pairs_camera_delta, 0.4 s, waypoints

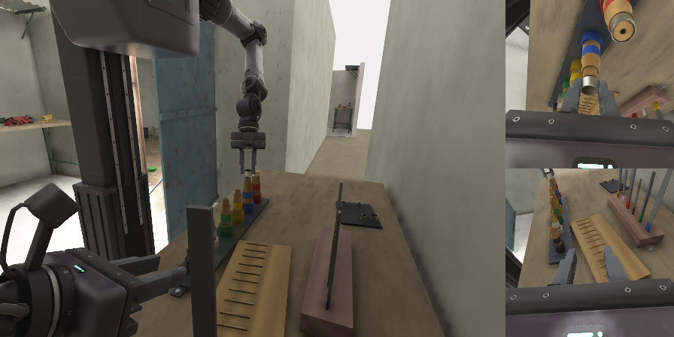R -116 131 323, 46 14 88, 86 16 -48, 38. L -16 6 801, -2 99 -12, 100 2 1, 24. Base. Camera 379, 2 -96 -28

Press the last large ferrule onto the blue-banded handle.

R: position x=+0 y=+0 z=+0 | L: position x=-1 y=+16 z=+3 rotation rx=-0.1 ry=+0.0 rz=-0.1 grip=-24
